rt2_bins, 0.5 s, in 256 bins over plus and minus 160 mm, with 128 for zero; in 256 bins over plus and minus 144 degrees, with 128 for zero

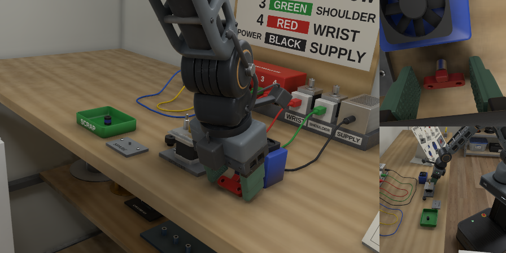R 503 -210 901, 30 -19 -94, -56 -83 -1, 58. Camera -60 -227 1193, 92 15 -36, 18 -98 7

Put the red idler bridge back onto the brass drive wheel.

0 128 128 127 128 128 128 162
